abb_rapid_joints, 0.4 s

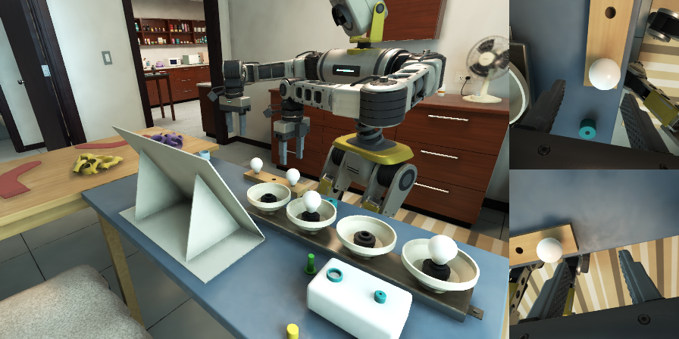R joints 81 49 -76 109 -93 99 40, 420 -200 173, 0 0 -100, 33 -94 0, 53. L joints 83 24 -89 115 -97 91 13, 343 35 128, 0 0 -100, -98 -21 0, 62. Torso joints 414. Base. Camera 823 706 450, -42 -81 -40, -88 48 -4
T_ROB_R: MoveAbsJ [80.7,49.2,-75.9,109.4,-93.2,98.6,39.8], vmax, fine, tool0;
T_ROB_R: g_MoveTo 53.4;
T_ROB_L: MoveAbsJ [83.1,23.5,-89.3,114.8,-96.7,91.0,13.1], vmax, fine, tool0;
T_ROB_L: g_MoveTo 61.7;
Set_torso [414.2];
Set_base [0.0,0.0,0.0];

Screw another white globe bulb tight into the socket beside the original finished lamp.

T_ROB_R: MoveAbsJ [80.7,49.3,-75.9,109.5,-93.2,98.6,39.7], vmax, fine, tool0;
T_ROB_L: MoveAbsJ [80.3,22.3,-90.6,116.0,-100.1,90.0,32.3], vmax, fine, tool0;
T_ROB_L: g_MoveTo 64.8;
